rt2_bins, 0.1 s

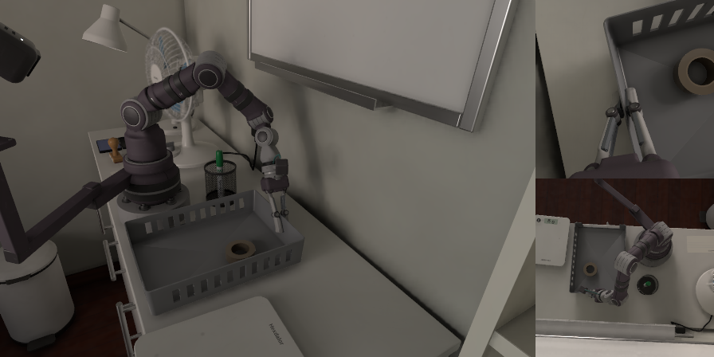R 328 -28 49, 31 -40 -86, -71 -70 6, 3. Camera 465 -639 475, -24 86 -45, 96 28 2

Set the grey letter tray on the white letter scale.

0 128 128 137 128 128 128 255
